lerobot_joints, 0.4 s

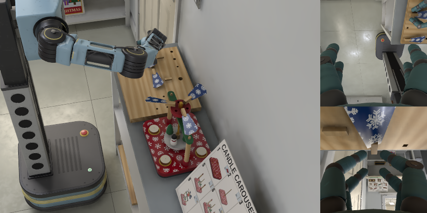R joints 80 22 -109 84 114 -34 -137, 470 71 68, -2 65 -76, -100 -3 0, 21, tips 19 -19 131, 19 18 131, -19 18 131, -19 -19 131. L joints 111 65 -90 117 -73 103 -37, 402 256 319, 0 0 -100, 0 -100 0, 112, tips 19 66 131, 19 -66 131, -19 -66 131, -19 66 131. Torso joints 725. Base. Camera 125 -1450 1475, 17 63 -76, 97 -22 4
{"right_j1.pos": 80.4, "right_j2.pos": 22.0, "right_j3.pos": -108.9, "right_j4.pos": 84.3, "right_j5.pos": 113.5, "right_j6.pos": -33.5, "right_j7.pos": -137.2, "right_grip.pos": 19, "right_thumb_x.pos": 18.6, "right_thumb_y.pos": -18.6, "right_thumb_z.pos": 131.3, "right_index_x.pos": 18.6, "right_index_y.pos": 18.3, "right_index_z.pos": 130.9, "right_middle_x.pos": -18.6, "right_middle_y.pos": 18.2, "right_middle_z.pos": 131.4, "right_ring_x.pos": -18.6, "right_ring_y.pos": -18.6, "right_ring_z.pos": 131.3, "left_j1.pos": 111.2, "left_j2.pos": 65.3, "left_j3.pos": -90.0, "left_j4.pos": 116.5, "left_j5.pos": -73.2, "left_j6.pos": 103.1, "left_j7.pos": -36.8, "left_grip.pos": 100, "left_thumb_x.pos": 18.6, "left_thumb_y.pos": 66.1, "left_thumb_z.pos": 131.0, "left_index_x.pos": 18.6, "left_index_y.pos": -66.1, "left_index_z.pos": 131.0, "left_middle_x.pos": -18.6, "left_middle_y.pos": -66.1, "left_middle_z.pos": 131.0, "left_ring_x.pos": -18.6, "left_ring_y.pos": 66.1, "left_ring_z.pos": 131.0, "t1.pos": 725.0, "forward.pos": 0.0, "left.pos": 0.0, "turn_left.pos": 0.0}

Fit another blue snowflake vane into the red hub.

{"right_j1.pos": 78.6, "right_j2.pos": 21.4, "right_j3.pos": -108.8, "right_j4.pos": 82.9, "right_j5.pos": 113.0, "right_j6.pos": -32.9, "right_j7.pos": -138.1, "right_grip.pos": 19, "right_thumb_x.pos": 18.6, "right_thumb_y.pos": -18.5, "right_thumb_z.pos": 131.3, "right_index_x.pos": 18.6, "right_index_y.pos": 18.3, "right_index_z.pos": 131.6, "right_middle_x.pos": -18.6, "right_middle_y.pos": 17.8, "right_middle_z.pos": 131.5, "right_ring_x.pos": -18.6, "right_ring_y.pos": -18.1, "right_ring_z.pos": 131.3, "left_j1.pos": 111.2, "left_j2.pos": 65.4, "left_j3.pos": -90.0, "left_j4.pos": 116.5, "left_j5.pos": -73.2, "left_j6.pos": 103.1, "left_j7.pos": -36.8, "left_grip.pos": 100, "left_thumb_x.pos": 18.6, "left_thumb_y.pos": 66.1, "left_thumb_z.pos": 131.0, "left_index_x.pos": 18.6, "left_index_y.pos": -66.1, "left_index_z.pos": 131.0, "left_middle_x.pos": -18.6, "left_middle_y.pos": -66.1, "left_middle_z.pos": 131.0, "left_ring_x.pos": -18.6, "left_ring_y.pos": 66.1, "left_ring_z.pos": 131.0, "t1.pos": 725.0, "forward.pos": -0.1, "left.pos": 0.0, "turn_left.pos": 0.0}
